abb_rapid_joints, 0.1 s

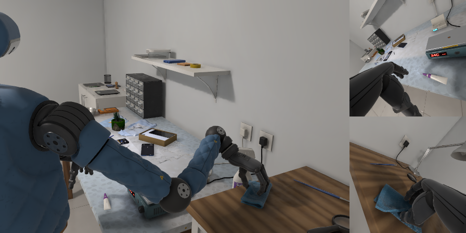R joints 25 48 6 83 -11 -107 79, 411 -709 180, -7 -25 -97, -26 -93 26, 28, tips 17 24 123, 26 69 124, 6 69 125, -15 69 121. L joints 20 -6 -60 116 -23 -109 50, 358 -58 125, 0 0 -100, -100 0 0, 96, tips 17 13 122, 29 -106 123, 6 -107 125, -18 -107 121. Torso joints 364. Camera -490 -667 692, 92 26 -30, 28 -96 3
T_ROB_R: MoveAbsJ [24.6,47.7,5.6,83.4,-10.6,-106.8,78.6], vmax, fine, tool0;
T_ROB_R: g_MoveTo 28.5;
T_ROB_R: Set_thumb [16.6,24.3,123.4];
T_ROB_R: Set_index [25.6,69.4,124.4];
T_ROB_R: Set_middle [5.6,69.3,124.6];
T_ROB_R: Set_ring [-14.6,69.4,121.2];
T_ROB_L: MoveAbsJ [20.4,-6.4,-60.0,116.4,-23.1,-109.0,49.7], vmax, fine, tool0;
T_ROB_L: g_MoveTo 96.0;
T_ROB_L: Set_thumb [16.8,12.6,122.0];
T_ROB_L: Set_index [29.1,-106.0,123.5];
T_ROB_L: Set_middle [5.6,-106.9,124.6];
T_ROB_L: Set_ring [-18.0,-107.0,121.0];
Set_torso [364.5];

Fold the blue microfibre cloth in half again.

T_ROB_R: MoveAbsJ [24.8,47.5,5.8,85.4,-10.1,-108.4,77.7], vmax, fine, tool0;
T_ROB_R: g_MoveTo 28.6;
T_ROB_R: Set_thumb [16.6,24.5,123.4];
T_ROB_R: Set_index [25.1,69.3,124.4];
T_ROB_R: Set_middle [5.6,69.4,124.6];
T_ROB_R: Set_ring [-15.0,69.4,121.2];
